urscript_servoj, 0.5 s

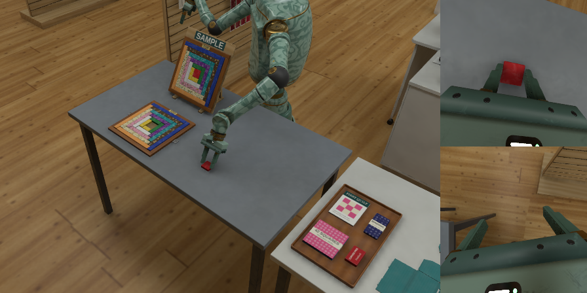R joints 59 -5 55 99 97 129 93, 492 -516 154, 33 -19 -93, -43 -90 3, 110. L joints 88 85 -118 82 71 -41 -102, 415 673 25, 35 36 -87, 72 -69 0, 42. Torso joints 338. Base. Camera 459 1990 1313, -6 -74 -67, -100 7 0
servoj([1.0245, -0.0805, 0.9562, 1.7334, 1.6965, 2.2585, 1.6149]) # right
rq_move(0) # right
servoj([1.5368, 1.4853, -2.0606, 1.4301, 1.2343, -0.7148, -1.7874]) # left
rq_move(157) # left
set_torso([0.338])
set_base([0.000, 0.000, 0.0000])

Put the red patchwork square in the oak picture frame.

servoj([1.0245, -0.0800, 0.9556, 1.7307, 1.6979, 2.2566, 1.6178]) # right
servoj([1.6142, 1.4669, -1.9562, 1.5412, 1.3150, -0.9676, -1.7030]) # left
rq_move(178) # left
set_base([0.000, 0.000, 0.0003])
